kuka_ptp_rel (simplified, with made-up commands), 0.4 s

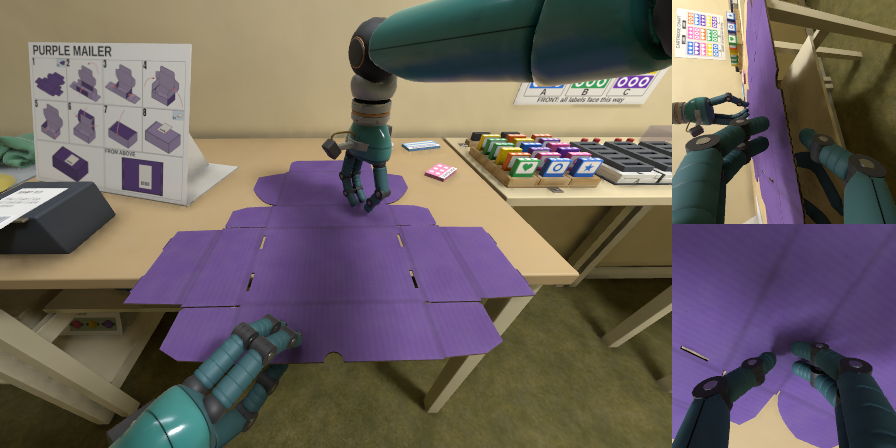R joints 79 11 -52 34 59 -83 -2, 593 -52 787, 0 0 -100, 82 58 0, 15, tips 0 -17 146, 12 15 146, -12 15 147. L joints 2 41 -55 122 -46 -31 67, 318 62 765, 78 -51 -36, -29 21 -93, 30, tips 0 24 145, 12 -23 147, -12 -23 147. Torso joints 476. Base. Head 0 38. Camera 195 0 1042, 79 0 -62, 0 -100 0

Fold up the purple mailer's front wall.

R: PTP_REL {A1 0.11, A2 -0.64, A3 -0.01, A4 -1.56, A5 -0.02, A6 0.71, A7 -0.96}
R: GRIP(15.3)
L: PTP_REL {A1 0.32, A2 -0.29, A3 -0.11, A4 -0.25, A5 0.26, A6 -0.13, A7 -0.21}
L: GRIP(30.1)
